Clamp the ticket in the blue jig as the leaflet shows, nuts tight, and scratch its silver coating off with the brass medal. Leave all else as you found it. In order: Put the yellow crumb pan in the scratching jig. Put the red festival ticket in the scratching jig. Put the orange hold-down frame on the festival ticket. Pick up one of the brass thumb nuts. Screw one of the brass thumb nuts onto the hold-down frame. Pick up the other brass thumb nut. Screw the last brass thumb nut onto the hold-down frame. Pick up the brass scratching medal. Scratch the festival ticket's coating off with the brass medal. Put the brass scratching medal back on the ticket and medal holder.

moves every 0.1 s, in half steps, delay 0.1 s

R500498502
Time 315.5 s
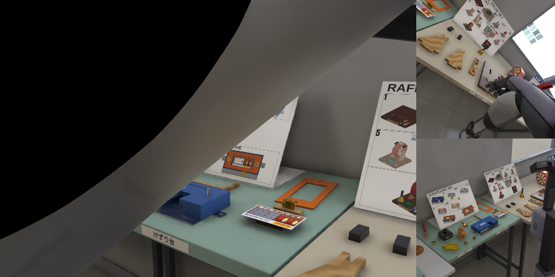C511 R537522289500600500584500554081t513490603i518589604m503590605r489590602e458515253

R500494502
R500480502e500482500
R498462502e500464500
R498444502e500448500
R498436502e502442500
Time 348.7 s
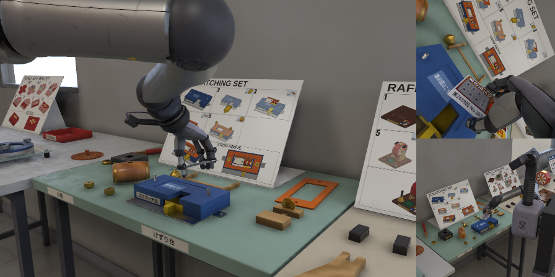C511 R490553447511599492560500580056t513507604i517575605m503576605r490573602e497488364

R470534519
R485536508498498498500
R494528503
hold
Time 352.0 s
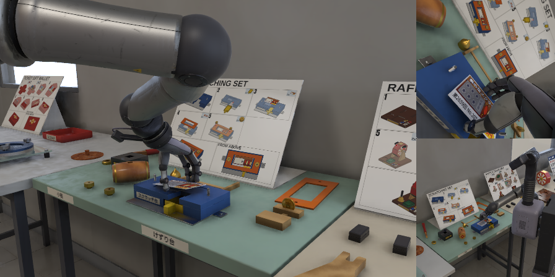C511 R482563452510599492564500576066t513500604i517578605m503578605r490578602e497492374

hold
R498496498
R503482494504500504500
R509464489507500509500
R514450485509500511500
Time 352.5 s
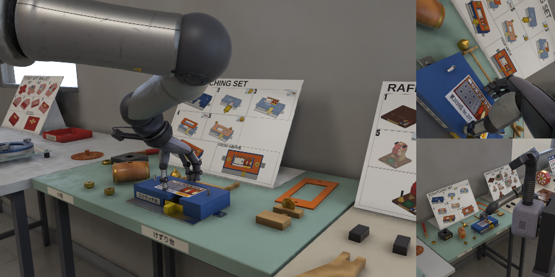C511 R482561451509599493564500576069t513498604i517580605m503580605r490580602e497492374

R514446483511500511500
R512452483509498511500
R509462487507498509500
R505476492
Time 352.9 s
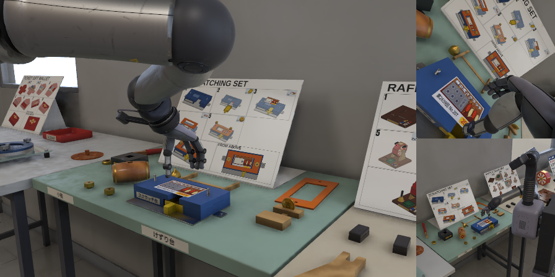C511 R484554449503600498564500577069t513498604i517580605m503580605r490580602e497488365

hold
hold
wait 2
Rt500499500i499502500m500495500r500499500
Rt500496500i498505500m500479494r500485498
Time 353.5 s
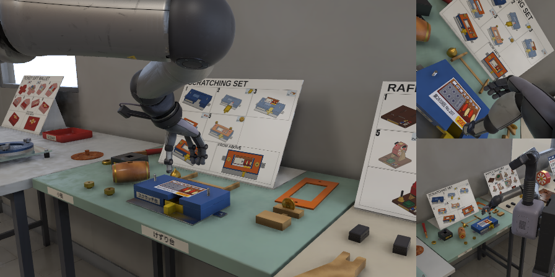C511 R485551448501600500564500577069t513498604i517580605m503580605r490580602e497487362

Rt500493500i496507499m501461475r500464485
Rt500493499i496507498m502464462r502457465
Rt500495499m502479466r502471459
Rr502488471
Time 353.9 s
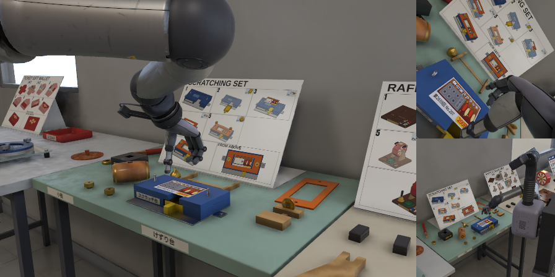C511 R485551448501600500564500577060t512492604i514587605m504542582r490545588e497487362

Rm500499493
Rr500499494
Rr500500496
B500497500
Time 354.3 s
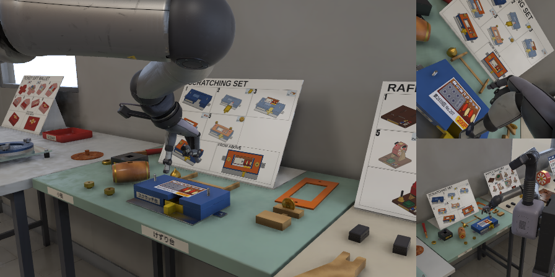C511 R485551448501600500564500577061t512489603i513589603m505537563r492533558e497487362

B501488500
B503474500
B504460500
R508502499502500502500 B505449501
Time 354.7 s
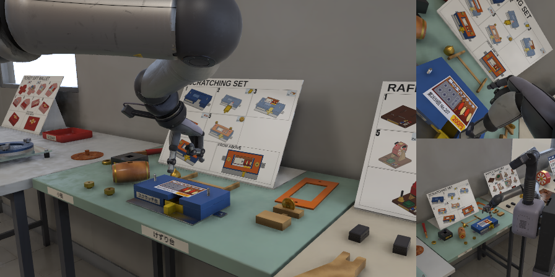C511 R489551447501600500564500577061t512489603i513589603m505537563r492533555e502487360

B506442501
B507440500
B506442500
B505448500
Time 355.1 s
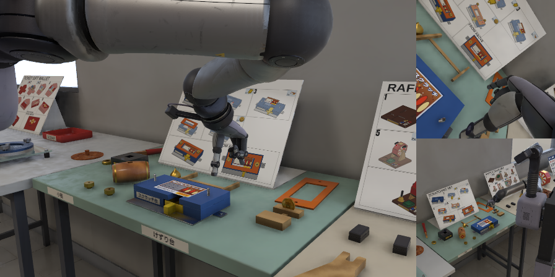C511 R514551441500600500564500577061t512489603i513589603m505537563r492533555e525486355

B504457500
B503470500
B502484500
hold
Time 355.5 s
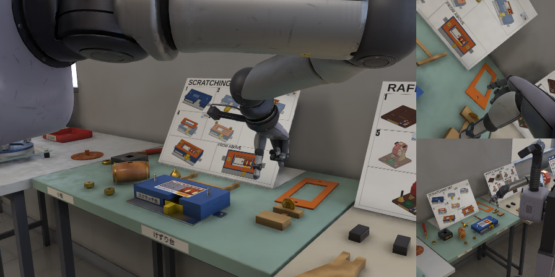C511 R533551437500600500564500577061t512489603i513589603m505537563r492533555e544486350

hold
hold
hold
hold
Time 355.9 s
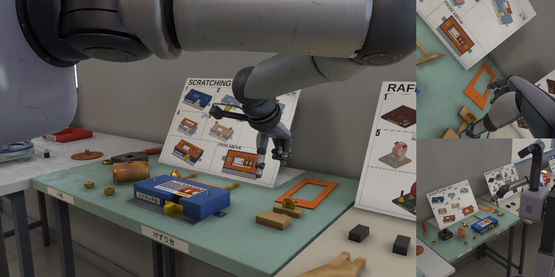C511 R533551437500600500563500577061t512489603i513589603m505537563r492533555e545486350

hold
hold
hold
hold
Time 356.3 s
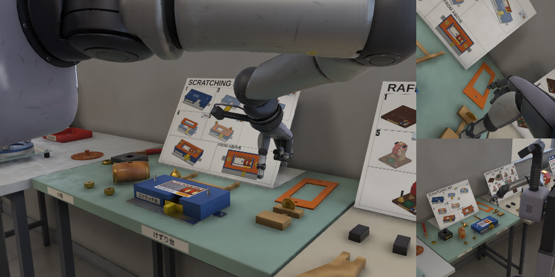C511 R533551437500600500564500577061t512489603i513589603m505537563r492533555e545486350

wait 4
R514500518t501509500i500490499
R532500538500498500500t500514496i500482490
R555502566t500516490i500483488
R575502589500496500500t500513487i500491489
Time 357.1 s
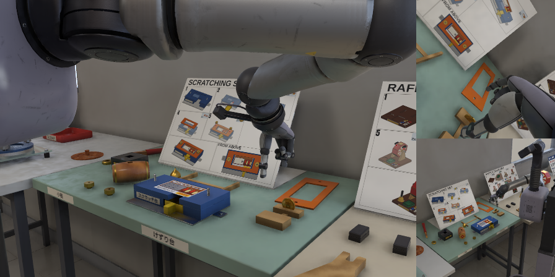C511 R535551439500600500563500577047t513497603i513578602m505537563r492533555e545487352

R589504606500494500500t500502498i500500501m500500499r500501499
R598504615500492500500t500500498i500499499r500501500
R600502617500492498500t499501499i500499499e487514603
R596502613502494498500t499502498i500498497m500500499r500500499e479520602
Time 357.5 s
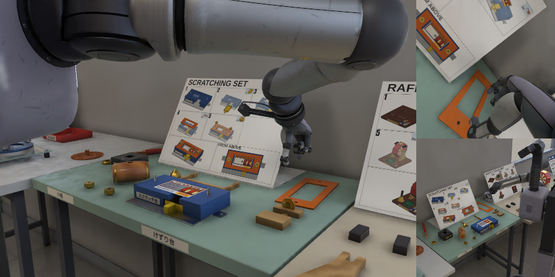C511 R547552453499600499561501579034t513507595i512571594m505537562r492534555e545488364

R588502602502494498500m500500498r500500498
R577504589t500501497m500500501r500499500
R559514571502496498500t500501499m500500501
R543526551t501501498
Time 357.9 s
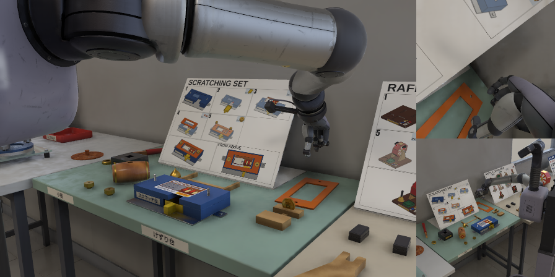C511 R565553474499600499558501582031t512509593i513568592m505537561r492534554e541491382

R523538529r500500501
R511538511500498498500
R502528502
hold
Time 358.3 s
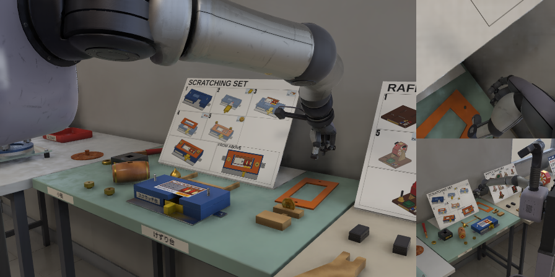C511 R571559480500600500557500582030t513510591i513568592m505537562r492533555e535494392

hold
hold
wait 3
R498496498
hold
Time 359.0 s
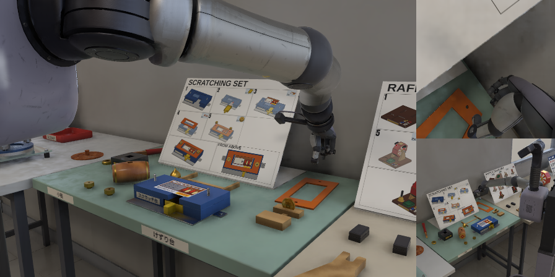C511 R571561480500600500556500583030t513510591i513568592m505537562r492533556e535495393

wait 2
R498512500
R500530500
R500548500
R502554500502500500500
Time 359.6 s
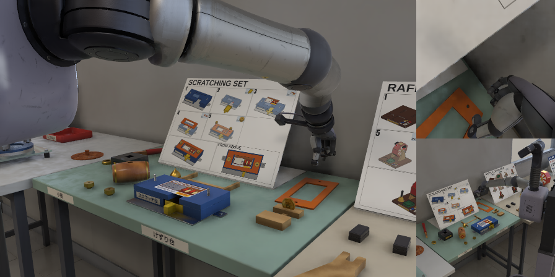C511 R571562480500600500556500583030t513510591i513568592m505537562r492533556e534496393

R500554500
R500546500
R498538500
R498528498
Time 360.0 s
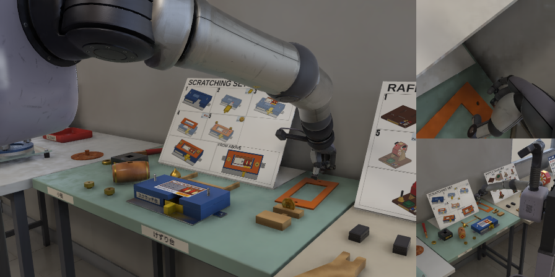C511 R571571481500600500556500583030t513510591i513568592m505537562r492533556e530501397

hold
R498506500
Rt499500500
hold
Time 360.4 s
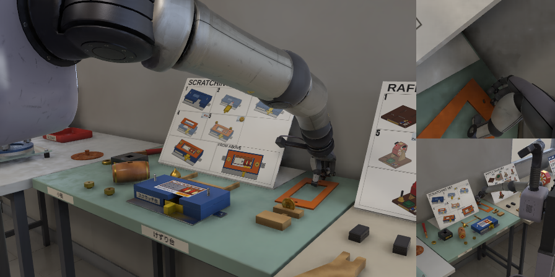C511 R571575480500600500556500583030t513510591i513568592m505537562r492533556e528503398

hold
hold
R498498498t501504500i501495500
R498496500
Ri501495500
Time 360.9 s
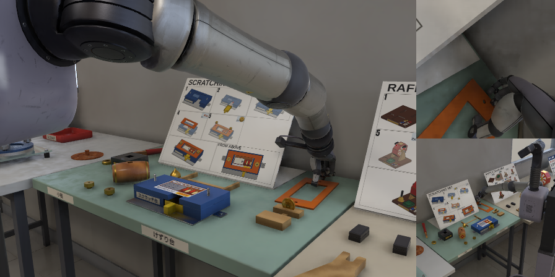C511 R571575481500600501556500583030t512510591i513568592m505537562r492533556e528503399

Rt501505500i501495500
Ri500497500
Ri499501500
R498498498t499500499i500497499
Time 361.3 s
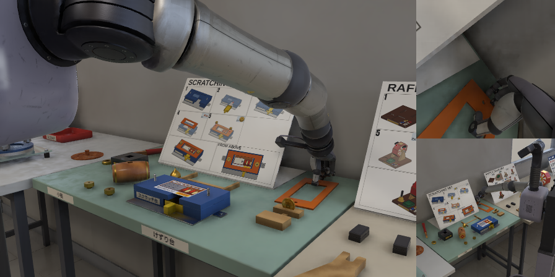C511 R571575481500600500556500583021t514516591i514562592m505537562r492533556e528503399

Rt500501499i501495498m500500499r500501499
Rt500502499m500500498r500500498
Rt500503499
Rt500505499i500494499m500500498r500500498
Rm500500498
Rt500506499i501492499r500501498
Ri501492498m500500498
Rt501507498
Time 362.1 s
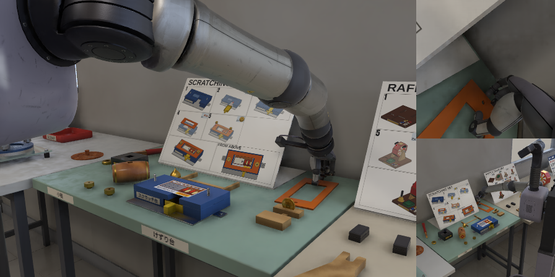C511 R571575481500600501556500583021t513516591i514561592m505537559r492534552e529503398

Rt501508498i502491497r500500499
hold
Rt501509497i502489496m500500499r500500499
hold
Rt500511497i501488496m500500499r500501499
hold
Rt501512496i502487495m500500499r500500499
hold
Rt501514495i502486494m500500498r500500499
hold
Rt501515495i502485493r500501499
hold
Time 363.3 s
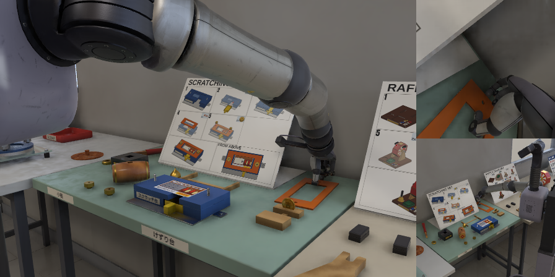C511 R571575481500600501556500583021t514516591i514561592m505537555r492535549e529503398

Rt502516495i503483493m500501499r500500499
hold
Rt502517494i503482492r500500499
hold
R498498500
R498494500
R498492500
R498488500
R498484500
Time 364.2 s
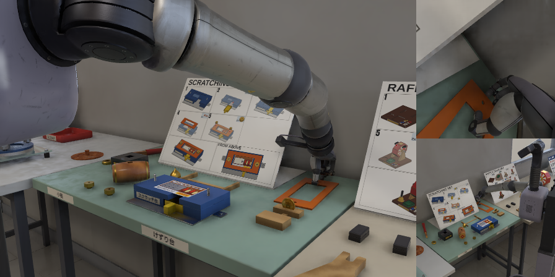C511 R571575481500600500556500583021t514516591i514561592m505538554r492536548e529503398

R498480498
R498478498e511496489
R498476498
R496474500
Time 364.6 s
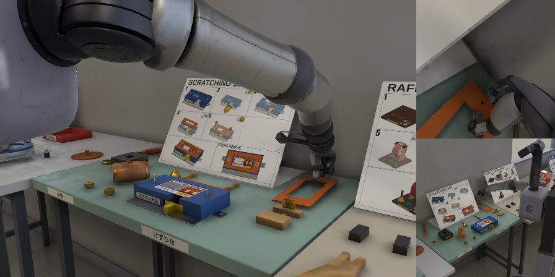C511 R572572481500600501556500583021t515515592i514560592m505538554r492536548e530501397

R498466498
R498452498
R496438498
R489426489498496500500
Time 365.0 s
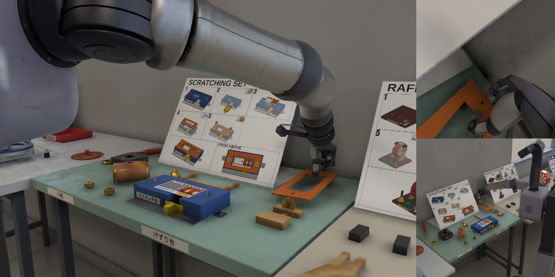C511 R572568481500600501556499583021t515515592i514560592m505538554r492536548e533499395

R480420478498490500500
R466430460500482502500
R452448443500478502500e540474412
R441470431500474502500
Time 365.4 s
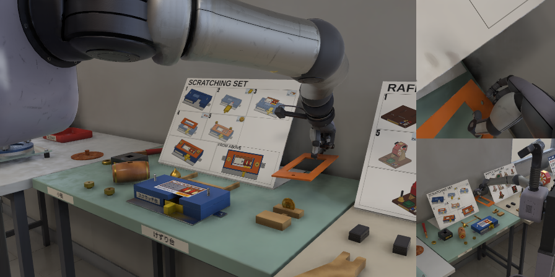C511 R569555478500600500552499585021t515515592i514560592m505538554r492536548e538492387

R435484427500472500500i503484493m500500499r500501499
R434494424500470500500t499518493
R434498424498470502500
R434498424498468502500
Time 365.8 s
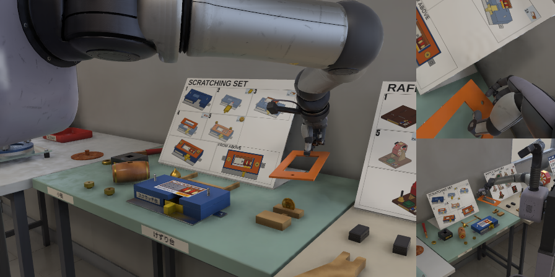C511 R559552466500600501538499592021t515515592i514560592m505538553r492537547e544489371

R434498424498466502500
R431498428500464502500
R427498434500464502500
R419500447500464502500
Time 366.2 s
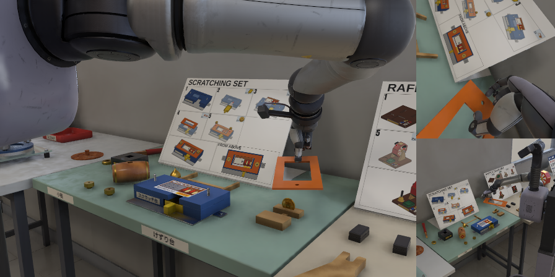C511 R549552453500600501520499598021t514515592i514560592m505538553r492537547e545487358

R412500462498464500500
R407500484498462500500
R405498502498462500500
R406498516500462502500
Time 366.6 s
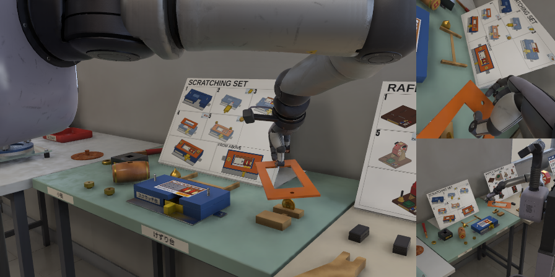C511 R535552446500600501499499600021t514515592i514560592m505538553r492537547e545486352

R405498524500464502500e500516538
R407498526500464500500e499518548
R407498526498464500500e498514554
R406498528500462500500t502518492e498508554
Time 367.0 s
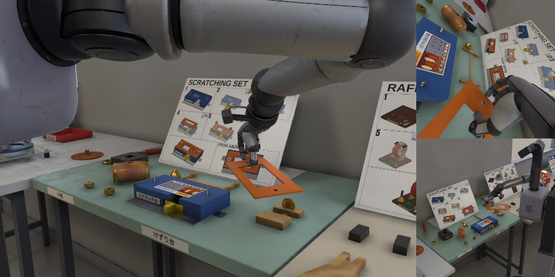C511 R521552448500600501480499598021t514515592i514560592m505538553r492537547e545488357

R404498528500464500500e496510558
R404498528500464500500
R404498528500466500500
R404498528500466500500
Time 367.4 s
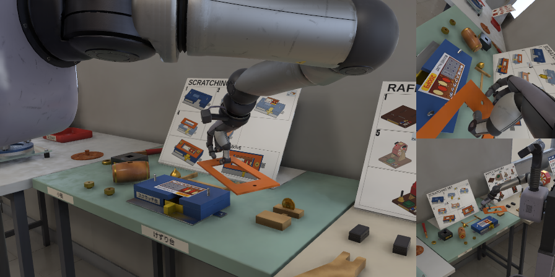C511 R503552454500600501457499590021t515515592i514560592m505538553r492537547e544490368

R404498528500466500500
R406496528500468500500
R404496528500470500500e474514570
R407498526500472500500
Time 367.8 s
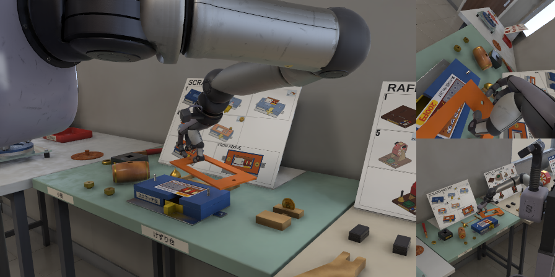C511 R487552458499600500439499580021t515515592i514560592m505538553r492537547e541491380

R407500524498474500500
R421506524500478500500
R436514519500482500500
R459522512500486500500
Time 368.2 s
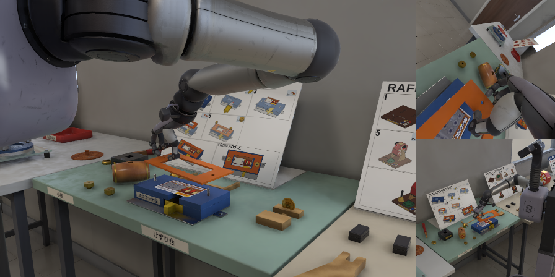C511 R472552463499600500428499569021t515515592i514560592m505538553r492537547e536493392

R479526504500490498500
R492520501
hold
hold
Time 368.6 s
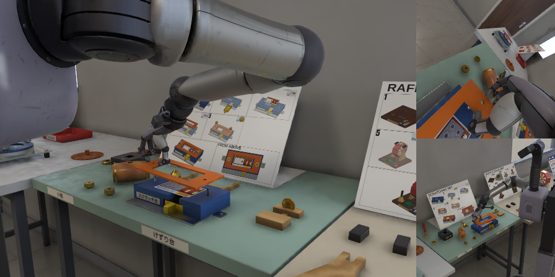C511 R467556464500600500423500564021t515515592i514560592m505538553r492537547e533495396

hold
Rt499518492
hold
R498502498498498500500
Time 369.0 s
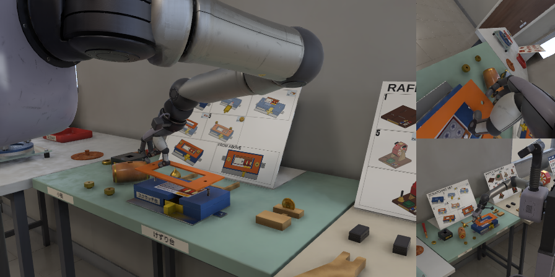C511 R467557464500600500423500564021t515515592i514560592m505538553r492537547e533495396

R500510500494496499500e493512505
R500516500490494499500
R500520502490494499500
R498514502492494499500
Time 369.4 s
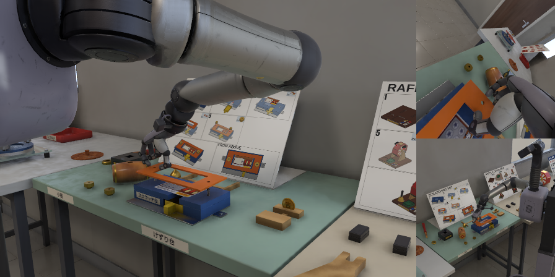C511 R467559464500600497422502562021t514516592i514560592m505538553r492537547e532496397

R498508500
hold
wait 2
R498500500500504500500
R498500500500508500500
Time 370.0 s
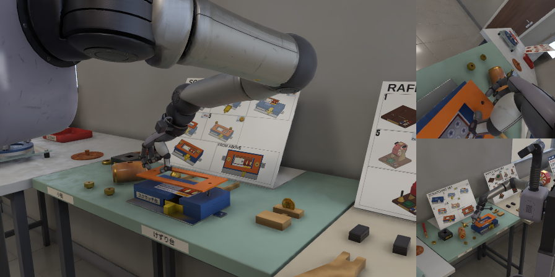C511 R467560464500600494420503560021t514516592i514560592m505538553r492537547e531497398

hold
hold
hold
hold
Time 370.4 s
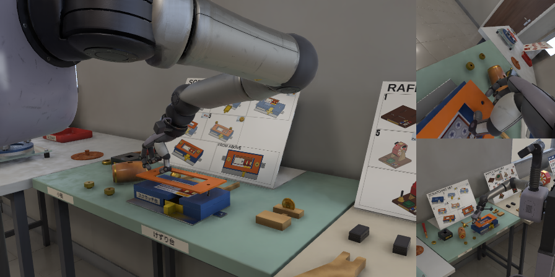C511 R467561464499600494422503563021t514516592i514560592m505538553r492537547e531497398

R498500500
R498504500
R498510500498500500500
R498512500
R498512500
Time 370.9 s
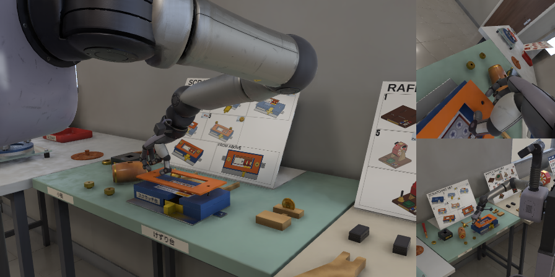C511 R467562464499600494422503563021t514516592i514560592m505538553r492537547e531498398

R498512500
R498512498
R498512498
R498510498
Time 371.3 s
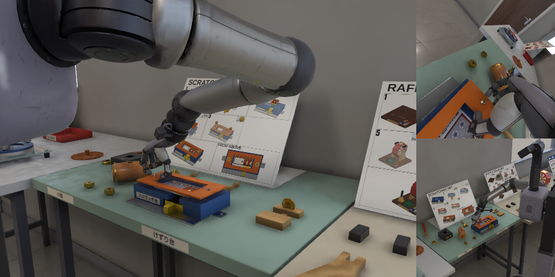C511 R467564464499600494422503563021t514516592i514560592m505538553r492537547e530499398

hold
hold
hold
hold
Rt500510497i501491498
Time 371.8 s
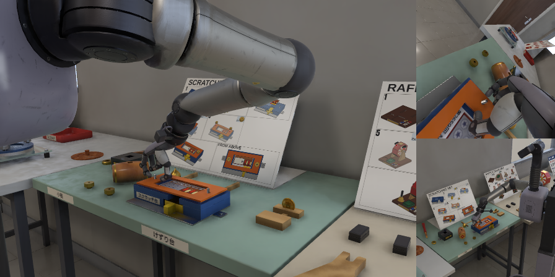C511 R467565464499600494422503563021t514516592i514560592m505538553r492537547e530499398

Rt501500500i500499500
R498498500t500498500i500501500
Rt500497500i500503500
Rt499495500i499506500m500500501r500500501
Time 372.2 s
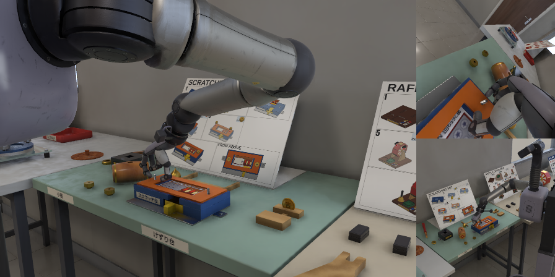C511 R467565464499600493422503563022t514515592i514561592m505538553r492537547e530499398

Rt499493500i499509500m500499505r500499504
Rt499495500m500500505
Rm500500505r500499504
R498490500m500500505r500499504
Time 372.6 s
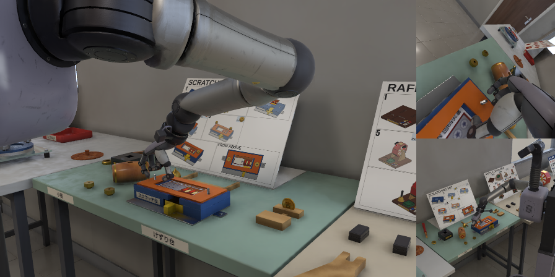C511 R467565464499600493422504563033t513508592i513569592m505537557r492536550e530499398

R498472500t500501499r500499504
R498454500m500499503r500499503
R498444500r500499502e509480495
R496446498
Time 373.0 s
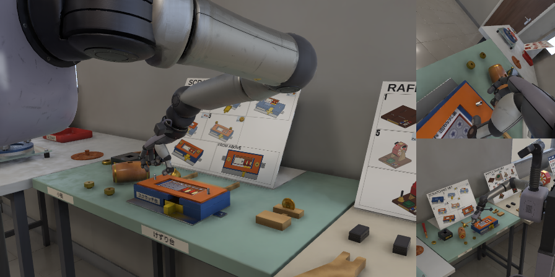C511 R467561464499600493422504563032t513509591i513570592m505537562r492534554e531497398

R498454498
R498466500
hold
hold
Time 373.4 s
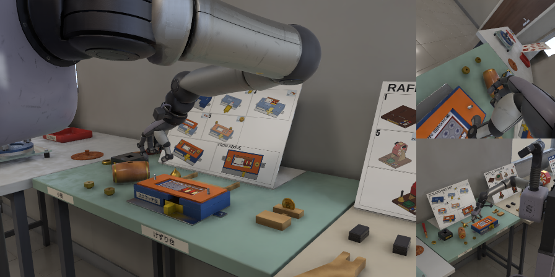C511 R467553464499600493422504563032t513509591i513570592m505536562r492534555e532494397

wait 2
Rt500499501i500501501m500500501
Rt501497506i501505507m500501510
Rt501491511i502512512m499511529
Rt500485511i506517510m499537540
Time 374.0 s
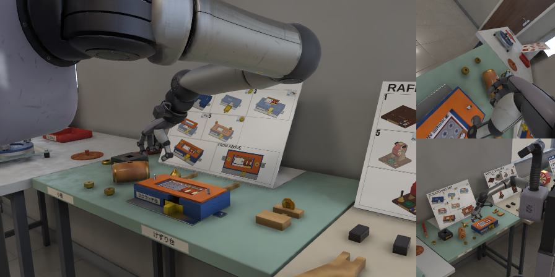C511 R467553464499600493422504563033t513508592i513571593m505536563r492534555e532494398

Rt500485507i505510506m500549532
Rt501490502i505502502m501538515
Rt499496500i502501500m501522502
Rt499498499m501510499
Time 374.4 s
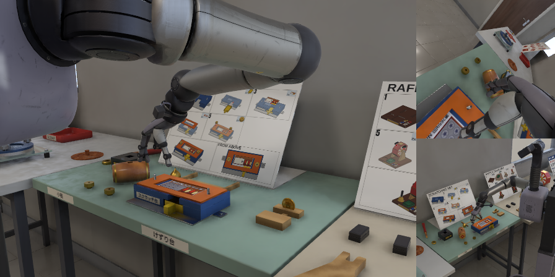C511 R467553464499600493422504563080t514491604i519587605m504580606r492534555e532494398

hold
R488498503t499509501i500491500m500491499
R469498509502500500500t500514502i500488501m500489500
R442498518i500487500m500488500
